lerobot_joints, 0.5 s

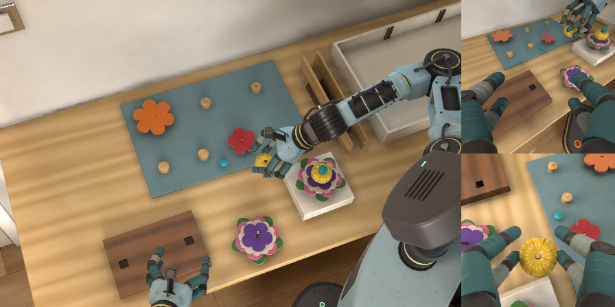R joints 57 68 -69 137 55 -60 125, 441 -134 136, 49 36 -80, 59 -80 1, 40, tips 19 -28 131, 19 28 131, -19 31 132, -19 -31 131. L joints 8 99 -21 124 -29 35 -166, 429 201 210, 33 -80 -50, -92 -38 0, 81, tips 19 49 131, 19 -49 131, -19 -49 131, -19 49 131. Torso joints 681. Base. Camera 150 486 1476, 24 -39 -89, -82 -56 3
{"right_j1.pos": 57.3, "right_j2.pos": 67.9, "right_j3.pos": -68.9, "right_j4.pos": 136.6, "right_j5.pos": 54.5, "right_j6.pos": -60.2, "right_j7.pos": 124.7, "right_grip.pos": 36, "right_thumb_x.pos": 18.6, "right_thumb_y.pos": -28.0, "right_thumb_z.pos": 130.9, "right_index_x.pos": 18.6, "right_index_y.pos": 27.9, "right_index_z.pos": 130.7, "right_middle_x.pos": -18.6, "right_middle_y.pos": 30.9, "right_middle_z.pos": 131.6, "right_ring_x.pos": -18.6, "right_ring_y.pos": -31.1, "right_ring_z.pos": 131.5, "left_j1.pos": 7.6, "left_j2.pos": 99.2, "left_j3.pos": -21.4, "left_j4.pos": 124.4, "left_j5.pos": -28.9, "left_j6.pos": 35.1, "left_j7.pos": -165.5, "left_grip.pos": 73, "left_thumb_x.pos": 18.6, "left_thumb_y.pos": 48.6, "left_thumb_z.pos": 131.3, "left_index_x.pos": 18.6, "left_index_y.pos": -48.7, "left_index_z.pos": 131.2, "left_middle_x.pos": -18.6, "left_middle_y.pos": -48.6, "left_middle_z.pos": 131.0, "left_ring_x.pos": -18.6, "left_ring_y.pos": 49.2, "left_ring_z.pos": 131.1, "t1.pos": 680.8, "forward.pos": 0.0, "left.pos": 0.0, "turn_left.pos": 0.0}

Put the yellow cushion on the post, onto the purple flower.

{"right_j1.pos": 59.5, "right_j2.pos": 49.1, "right_j3.pos": -74.3, "right_j4.pos": 136.6, "right_j5.pos": 53.9, "right_j6.pos": -64.8, "right_j7.pos": 117.7, "right_grip.pos": 36, "right_thumb_x.pos": 18.6, "right_thumb_y.pos": -28.2, "right_thumb_z.pos": 131.0, "right_index_x.pos": 18.6, "right_index_y.pos": 28.2, "right_index_z.pos": 130.7, "right_middle_x.pos": -18.6, "right_middle_y.pos": 16.8, "right_middle_z.pos": 128.6, "right_ring_x.pos": -18.6, "right_ring_y.pos": -17.0, "right_ring_z.pos": 128.5, "left_j1.pos": 7.7, "left_j2.pos": 99.2, "left_j3.pos": -21.5, "left_j4.pos": 124.4, "left_j5.pos": -28.8, "left_j6.pos": 35.1, "left_j7.pos": -165.7, "left_grip.pos": 73, "left_thumb_x.pos": 18.6, "left_thumb_y.pos": 48.8, "left_thumb_z.pos": 131.3, "left_index_x.pos": 18.6, "left_index_y.pos": -48.8, "left_index_z.pos": 131.5, "left_middle_x.pos": -18.6, "left_middle_y.pos": -48.1, "left_middle_z.pos": 131.7, "left_ring_x.pos": -18.6, "left_ring_y.pos": 48.6, "left_ring_z.pos": 130.8, "t1.pos": 680.8, "forward.pos": 0.1, "left.pos": -0.1, "turn_left.pos": 0.0}
